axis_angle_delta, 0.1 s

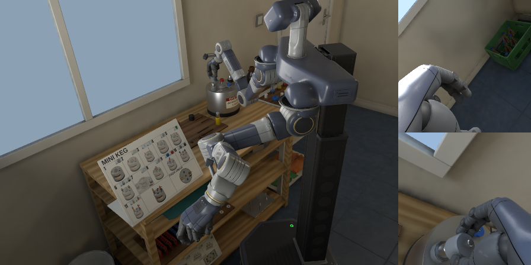R 304 -684 252, 0 0 -100, 43 -90 0, 27, tips 15 25 124, 24 66 125, 7 68 125, -10 43 56, -22 42 50. L 445 501 258, 0 0 -100, -95 -33 0, 45, tips 15 -17 124, 24 -76 126, 7 -77 125, -10 -40 66, -21 -40 60. Base. Camera 406 1125 979, 1 -85 -52, -100 4 -8

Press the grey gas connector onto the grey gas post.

right position: 0.2 0.1 -0.6; rotation: -0.89 0.45 0.00 1.0; gripper: 1.2; thumb: 0.3 3.3 -1.2; index: -0.2 -1.6 -0.5; middle: -0.1 -1.8 -0.7; ring: 0.0 0.0 0.0; little: 0.0 0.0 0.0
left position: 0.0 0.0 0.0; gripper: 4.4; thumb: 0.0 0.0 0.0; index: 0.0 0.0 0.0; ring: 0.0 0.0 -0.1; little: 0.0 0.0 0.0
base: 0.0 0.0 0.0
